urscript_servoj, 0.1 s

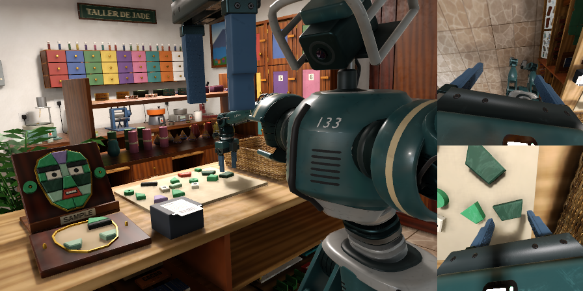R joints 77 120 -103 50 -68 76 -11, -24 -792 55, 0 1 -100, -89 -46 0, 70. L joints -28 141 58 82 134 -109 37, 408 252 423, 0 0 -100, 0 -100 0, 110. Torso joints 376. Base. Camera 528 572 438, -35 -92 -19, -93 36 -5
servoj([1.3374, 2.0994, -1.8041, 0.8681, -1.1875, 1.3280, -0.1990]) # right
rq_move(92) # right
servoj([-0.4811, 2.4690, 1.0170, 1.4253, 2.3337, -1.9005, 0.6456]) # left
rq_move(0) # left
set_torso([0.376])
set_base([0.000, 0.000, 0.0000])

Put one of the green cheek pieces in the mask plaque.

servoj([1.3407, 2.0944, -1.8161, 0.8650, -1.1884, 1.3202, -0.2023]) # right
servoj([-0.4805, 2.4688, 1.0170, 1.4263, 2.3334, -1.9006, 0.6460]) # left
